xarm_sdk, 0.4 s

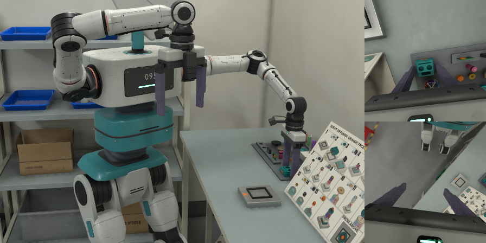R 431 -92 1166, 0 0 -100, 0 100 0, 128. L 403 477 808, 0 0 -100, -86 50 0, 70. Base. Camera 1350 -830 1514, -74 60 -31, 62 78 1
right.set_servo_cartesian([430.7, -92.3, 1166.0, -180.0, 0.0, -180.0])
right.set_gripper_position(850)
left.set_servo_cartesian([403.1, 476.9, 808.0, 179.9, -0.2, -120.3])
left.set_gripper_position(462)
base.move(0.0, 0.0, 0.0)

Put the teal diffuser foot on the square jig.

right.set_servo_cartesian([430.7, -92.5, 1165.7, -180.0, 0.0, -180.0])
left.set_servo_cartesian([403.0, 476.2, 808.3, 180.0, -0.2, -119.8])
left.set_gripper_position(303)
